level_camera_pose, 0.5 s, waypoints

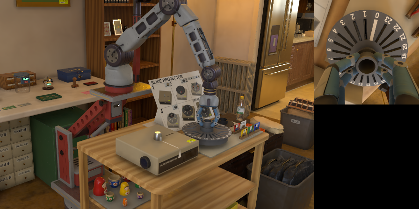R 268 600 1585, 0 100 0, 98 0 -19, 31, tips 19 -23 146, 18 25 146, -18 25 146, -18 -24 146. Base. Camera 1542, 1 31 95, 100 -3 0
R567650646500600500598500481031t500500500i500500500m500500500r500500500 B500500500

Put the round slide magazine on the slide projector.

R552627634500600500593500536017t499519493i500472489m500471489r500527490
